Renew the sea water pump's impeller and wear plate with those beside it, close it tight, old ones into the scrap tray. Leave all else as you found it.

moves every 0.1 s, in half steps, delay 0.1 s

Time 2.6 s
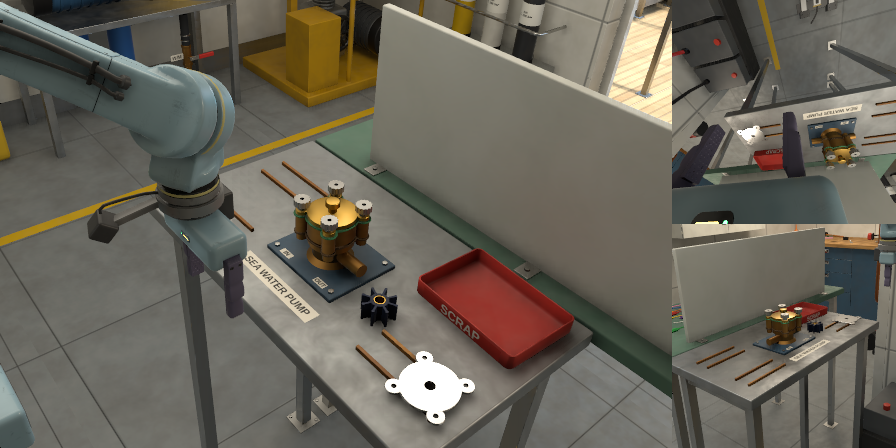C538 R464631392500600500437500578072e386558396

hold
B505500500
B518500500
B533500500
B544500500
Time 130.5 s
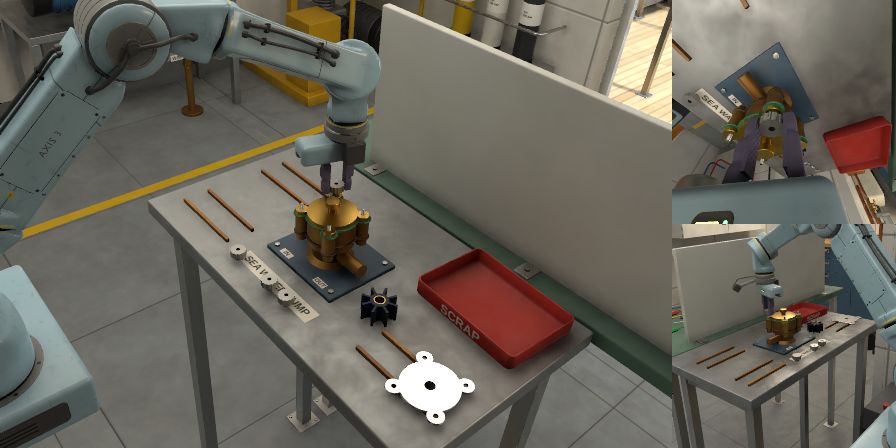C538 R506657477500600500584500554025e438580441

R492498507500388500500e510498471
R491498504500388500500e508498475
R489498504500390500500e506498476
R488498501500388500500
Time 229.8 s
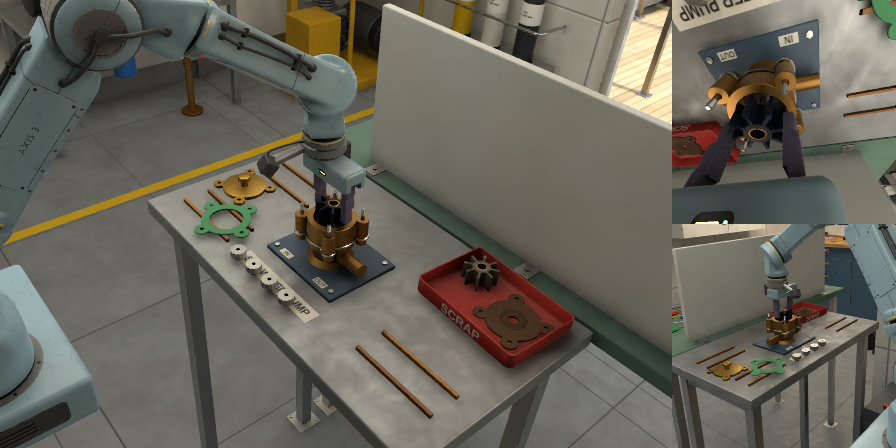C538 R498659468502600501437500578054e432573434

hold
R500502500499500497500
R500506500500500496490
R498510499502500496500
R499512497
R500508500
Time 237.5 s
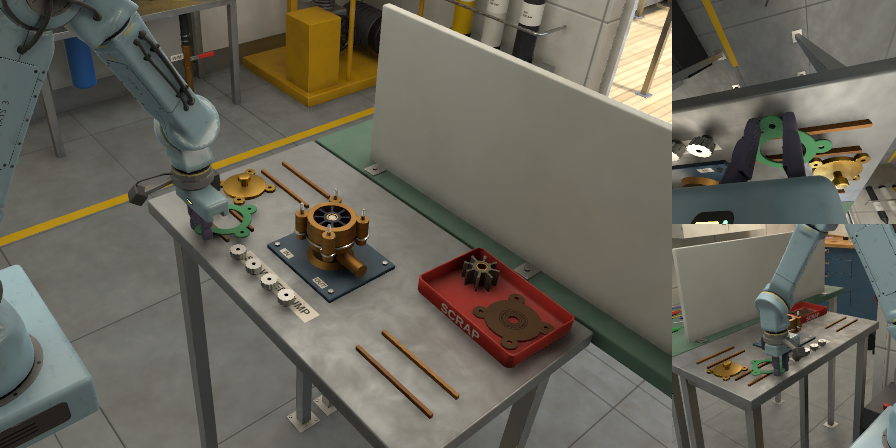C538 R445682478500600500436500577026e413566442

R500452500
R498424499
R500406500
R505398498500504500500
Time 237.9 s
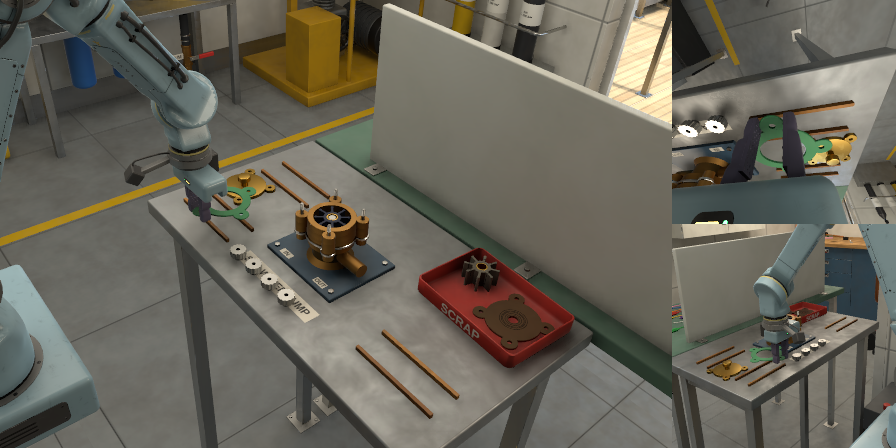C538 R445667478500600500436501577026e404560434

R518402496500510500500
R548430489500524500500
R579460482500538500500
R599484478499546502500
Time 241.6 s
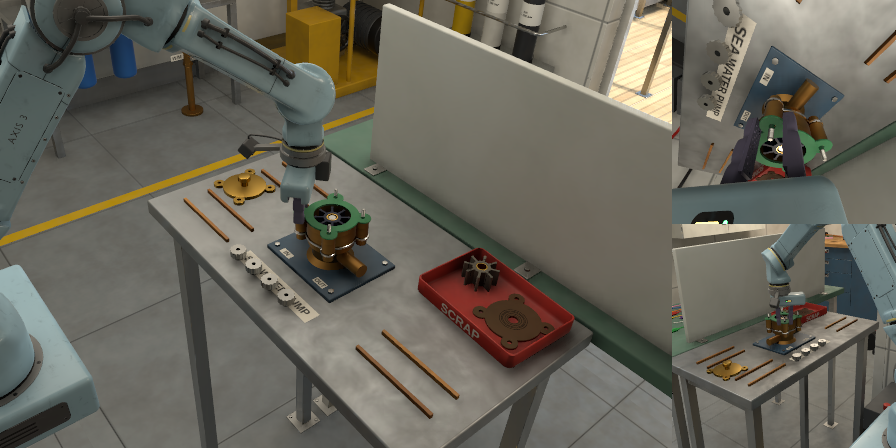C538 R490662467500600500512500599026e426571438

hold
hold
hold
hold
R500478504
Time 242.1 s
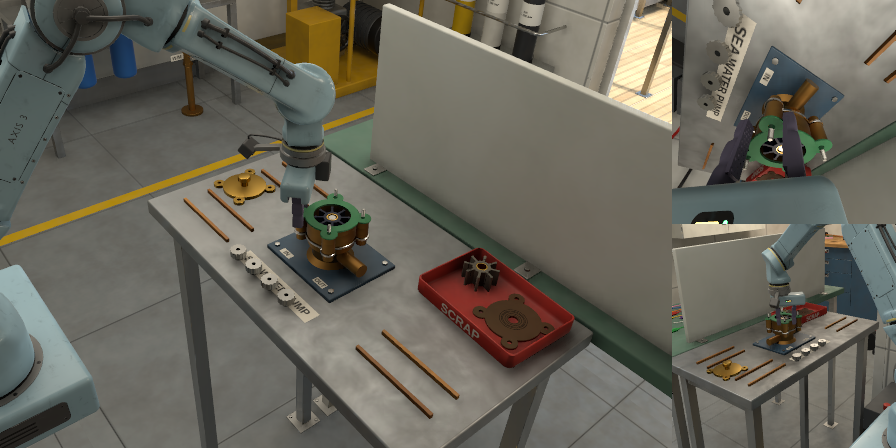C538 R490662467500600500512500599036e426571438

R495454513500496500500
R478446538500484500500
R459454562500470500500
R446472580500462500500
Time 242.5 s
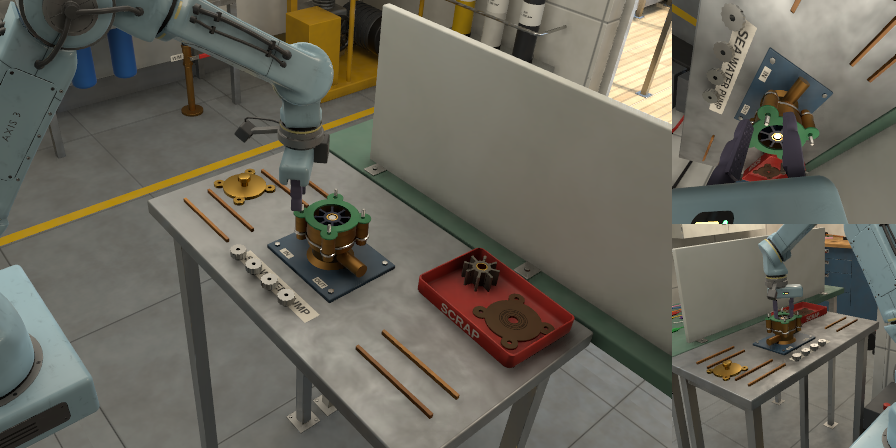C538 R487653473500600500503500600036e421568439

R440492586500458500500
R439500588500456500500
R439500590500456500500
R439500590500456500500
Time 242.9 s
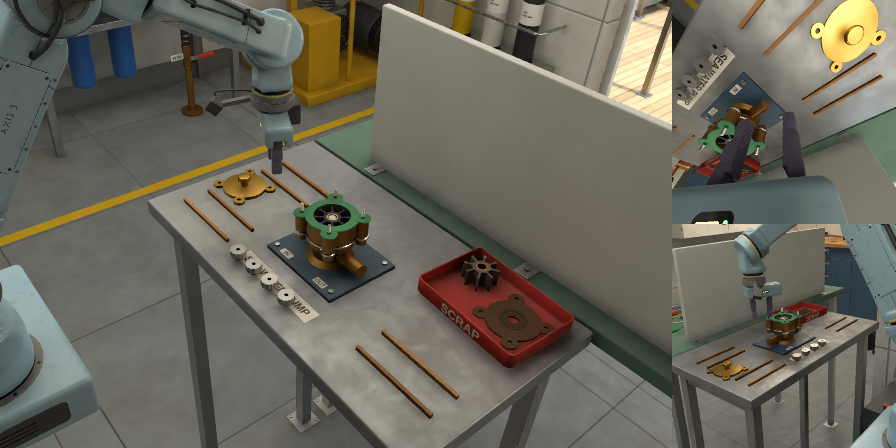C538 R474651492500600499471501596036e417568445

R439504590500456500497e496510529
R442520583500460500500
R449542573502464501497
R470572545502478501500
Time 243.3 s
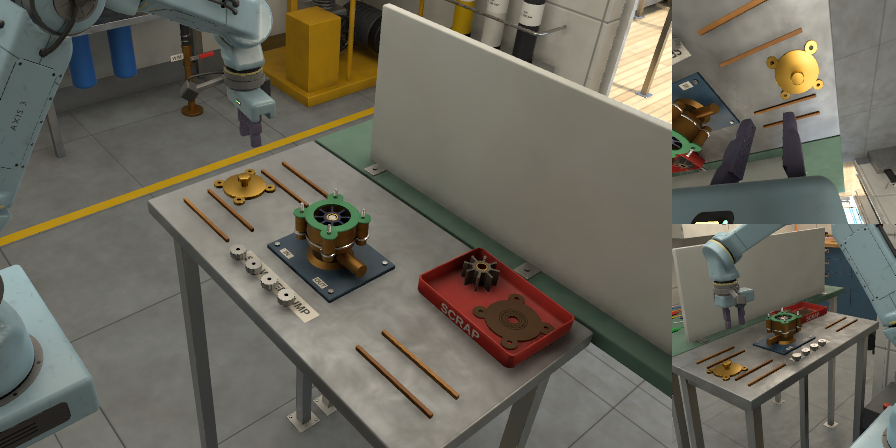C538 R461654511500600499442501582033e417572453

R490590515
R500580500500500500500
R501556498
R501528498
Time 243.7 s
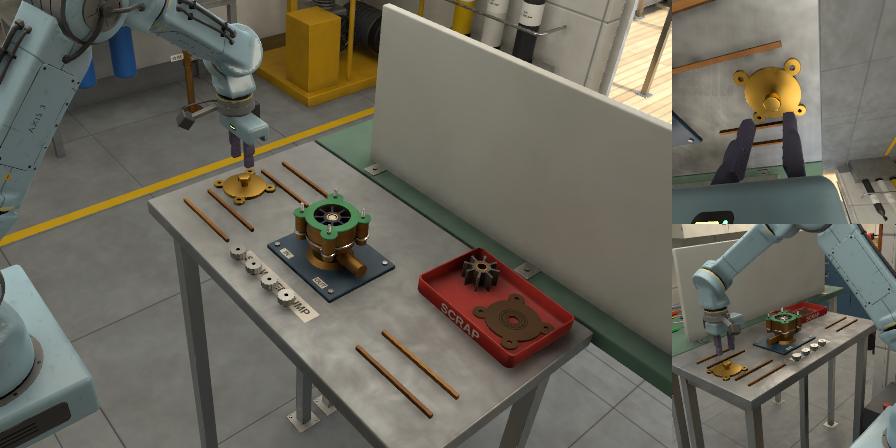C538 R458671515500600499437500578033e421577458

R500510500
hold
hold
hold
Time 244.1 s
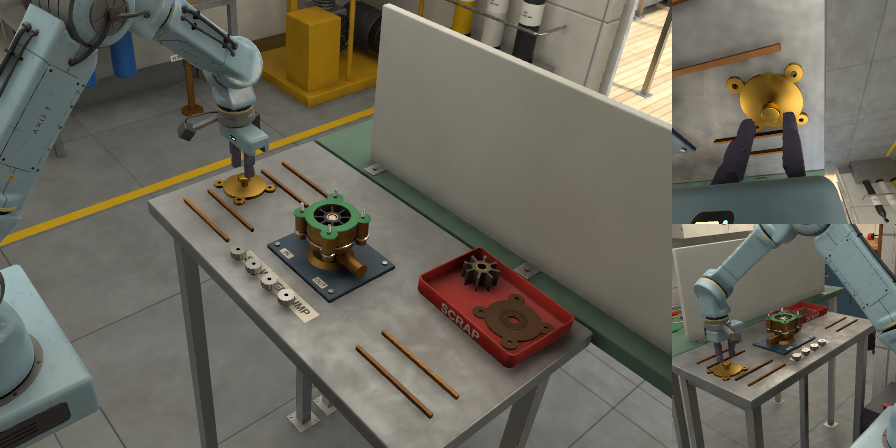C538 R458673515500600500437500578033e421577459

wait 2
R502514501
R502528501500500500494
R504530497
R505520494
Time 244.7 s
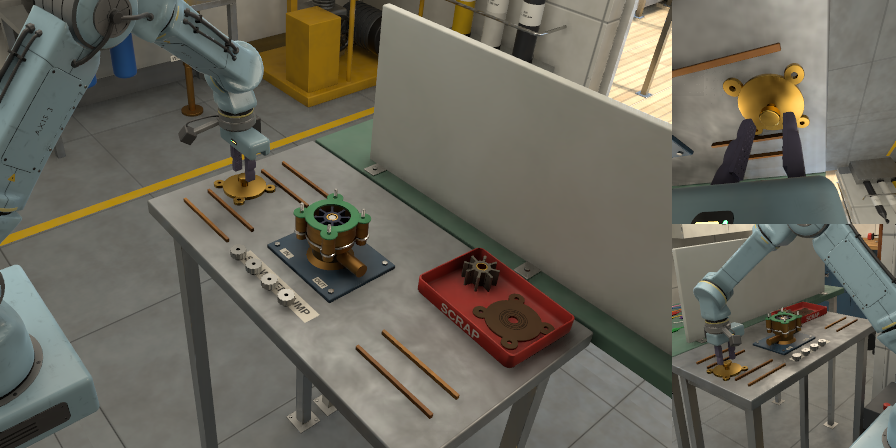C538 R459677515500600500437500578033e423579460

R505510494
hold
hold
R500500500500500500485
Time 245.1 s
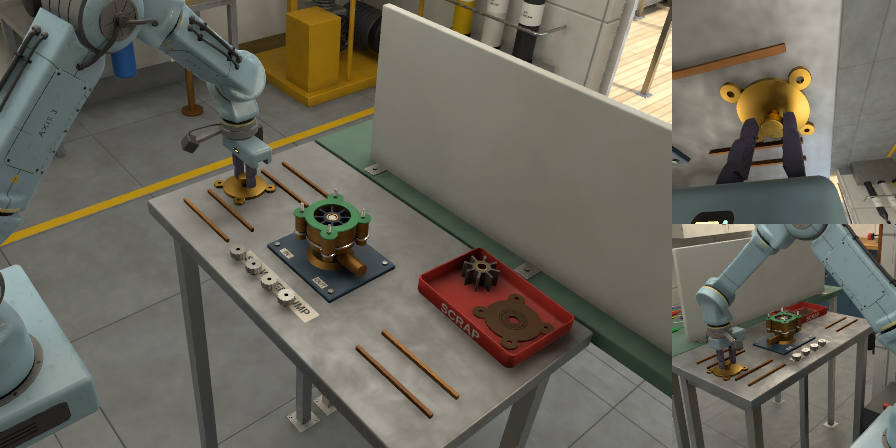C538 R460679515500600500437500578027e423579460

hold
hold
hold
hold
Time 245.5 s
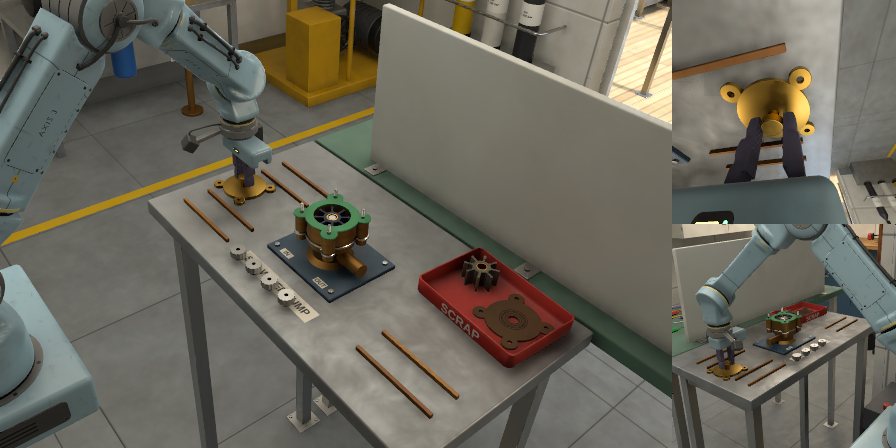C538 R460679515500600500437500578023e423579460

R500500500
hold
hold
R500478500
R500454500
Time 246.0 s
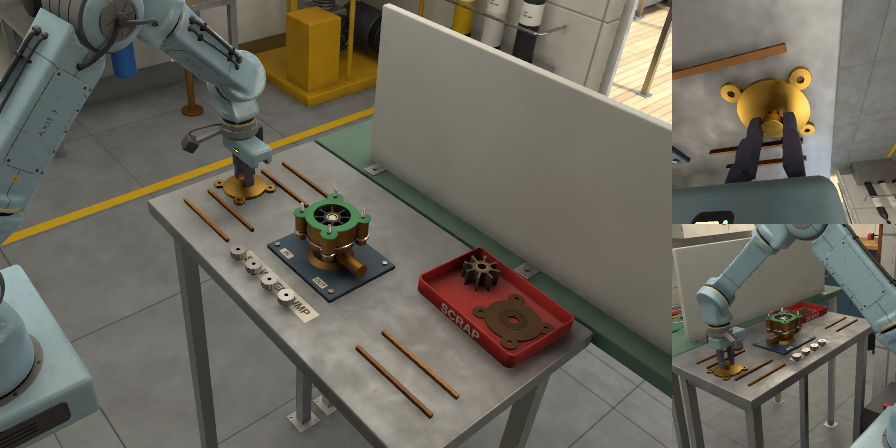C538 R460678515500600500437500578023e423579460

R500424500
R500404500
R501396498
R505398494
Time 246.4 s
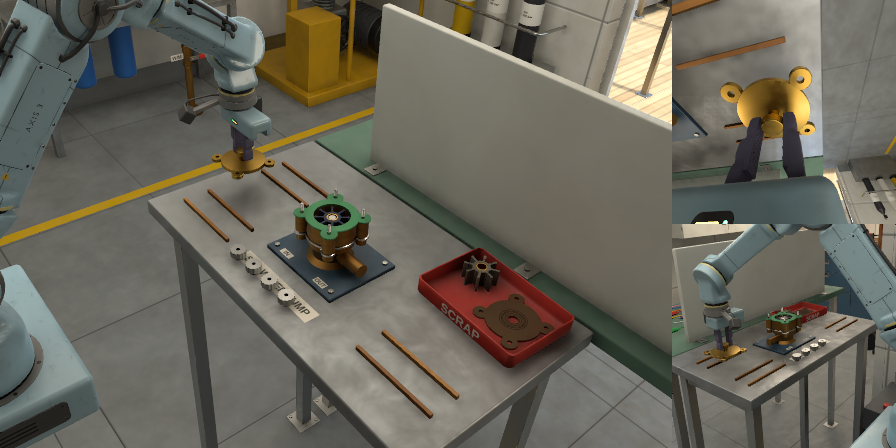C538 R460659514500600500437500578023e418573454

R524416474
R542438452
R557464432
R563488424
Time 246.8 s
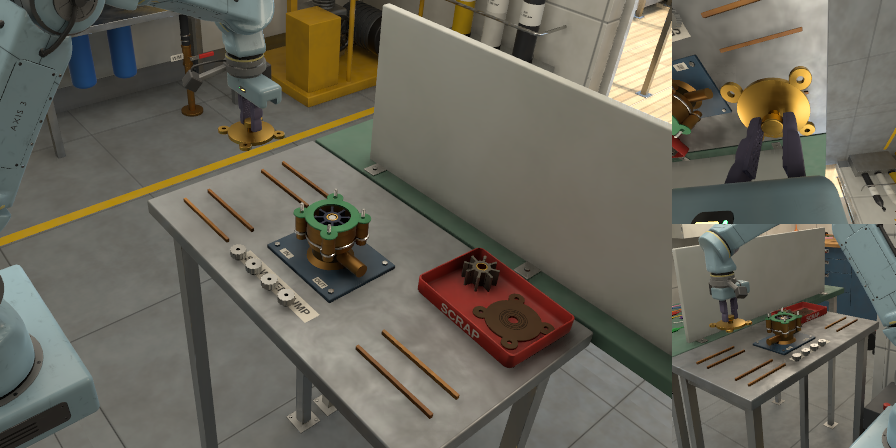C538 R468645505500600500437500578023e417569447

R563498424
R564498423
R564498423
R564498423
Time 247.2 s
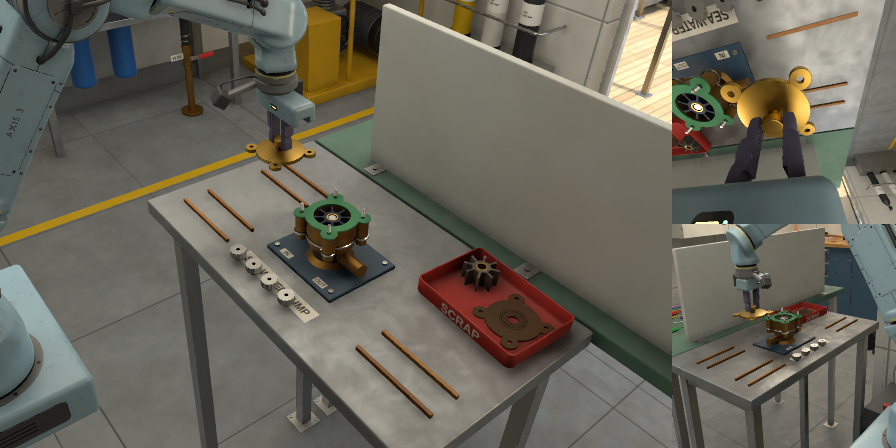C538 R482645488500600500437500578023e421569440

R563498424
R562498426
R562502426
R554508433
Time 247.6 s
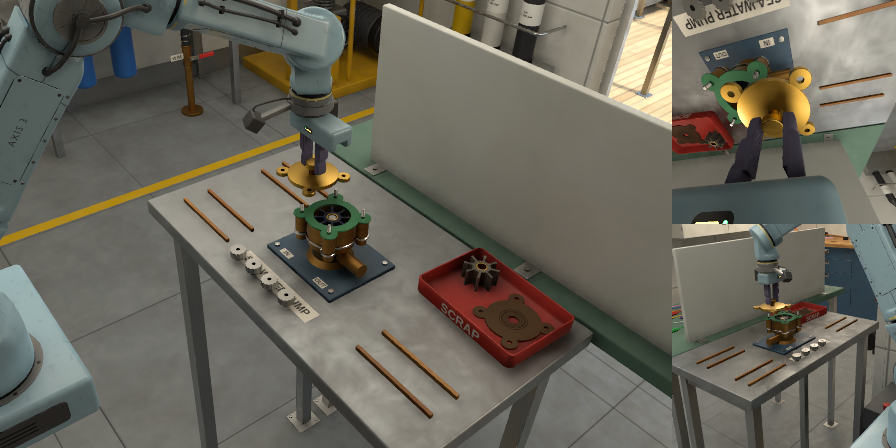C538 R497646469500600500437500578023e428570434

R532520458
R516528481
R505520496
hold
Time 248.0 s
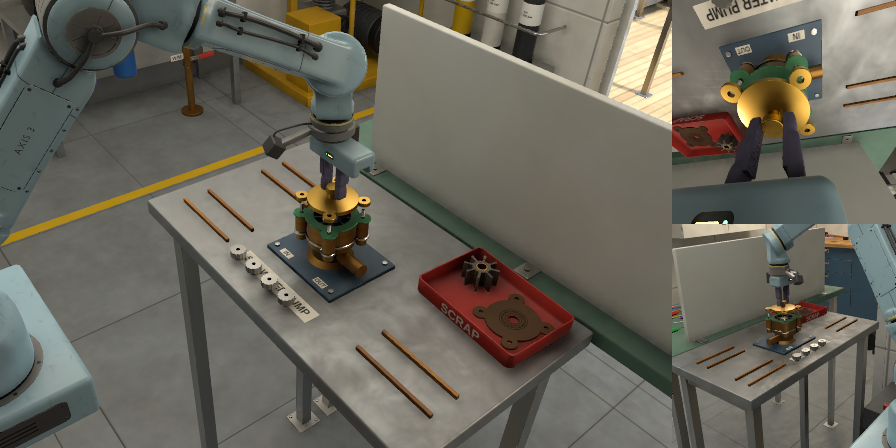C538 R501651465500600500437500578023e431572432

hold
hold
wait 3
R498498499
R498500499
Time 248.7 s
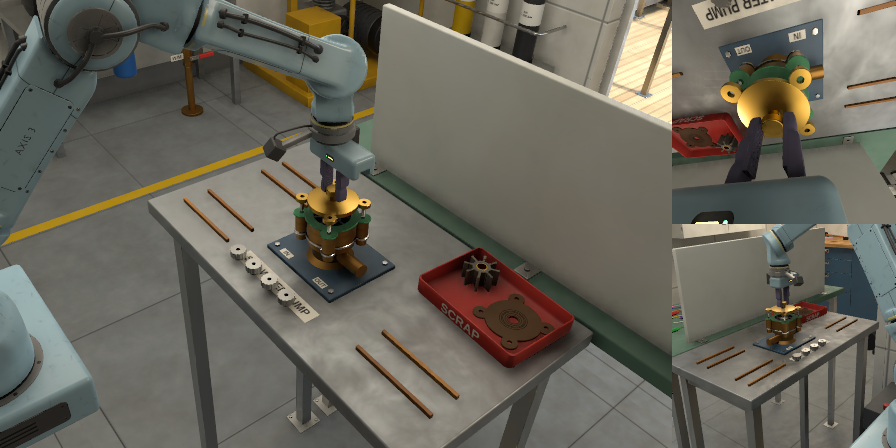C538 R501651465500600500437500578023e431572432

R500504500
R500506500
R500508500
R500508500
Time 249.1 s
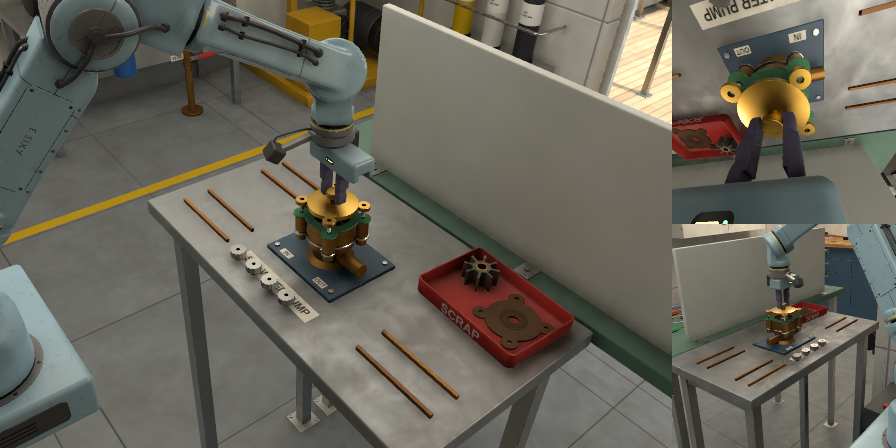C538 R501653465500600500437500578023e432573432

R500508500
R497506501
R498506499
R500506500
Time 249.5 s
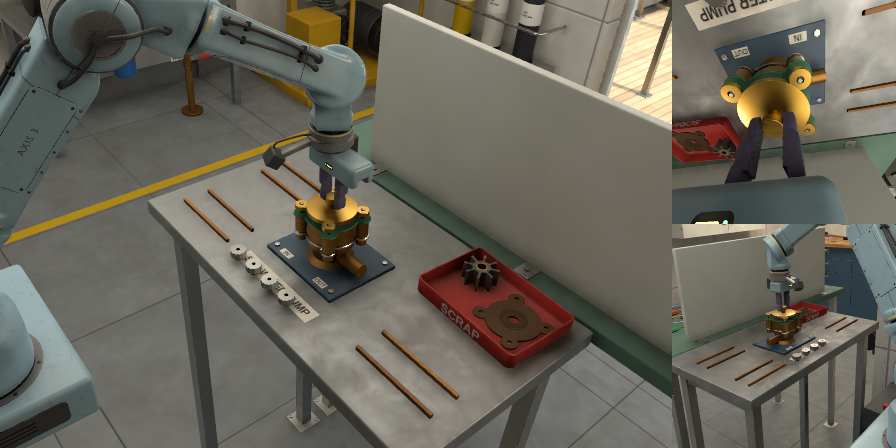C538 R500655465500600500437500578023e432573433

R500506500
R500506500
R500504500
hold
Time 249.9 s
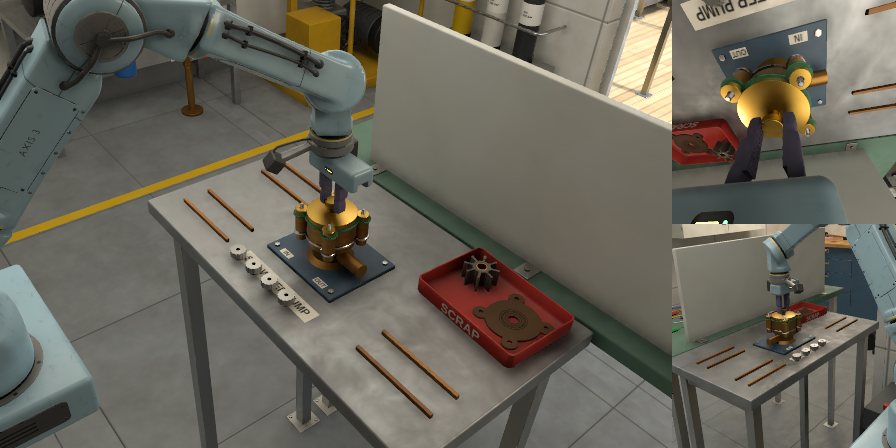C538 R501657465500600500437500578023e433574433

hold
R500500500500500500511
hold
hold
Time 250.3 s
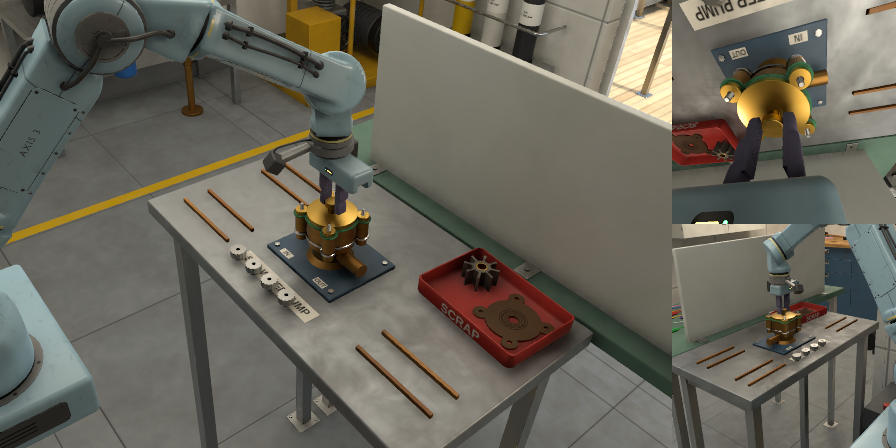C538 R501657465500600500437500578034e433574433

hold
hold
hold
R495480502500502500500
R487460504500508500500
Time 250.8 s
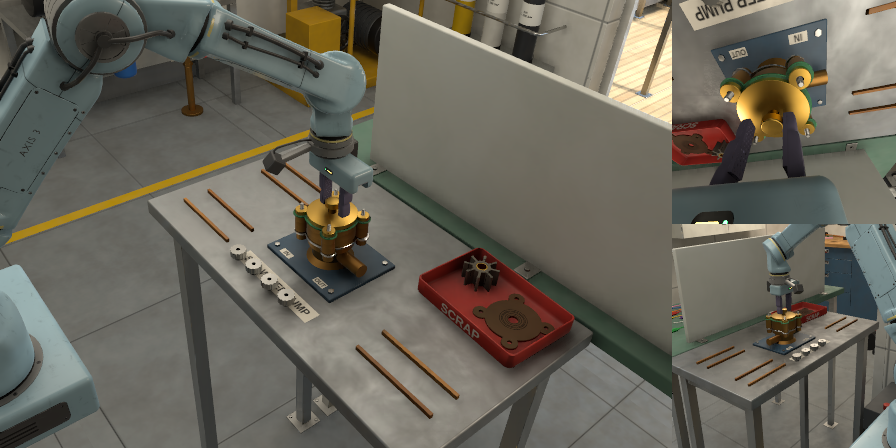C538 R500655465500600500438500578034e432573433

R461462502500538500500
R437478497500572500500
R424490495500586500500
R422498494500588500500
